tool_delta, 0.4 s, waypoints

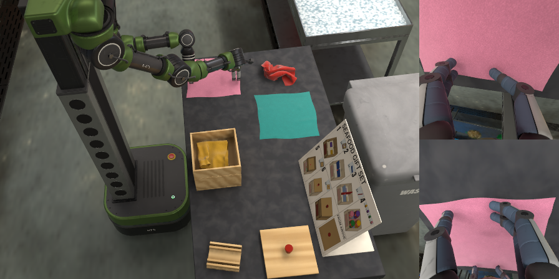R 25 1548 1472, 0 99 11, 3 11 -99, 66, tips 0 -75 146, 12 9 146, -12 8 147. L -191 1548 1465, 0 99 16, 2 16 -99, 57, tips 0 9 145, 12 -65 148, -12 -65 149. Base. Camera 1566, -5 81 58, 100 7 0

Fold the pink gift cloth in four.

R500500500500500500499t500501500i500499500m500500500 L500500501500500500509t500500500i500491498m500492499 B500500500
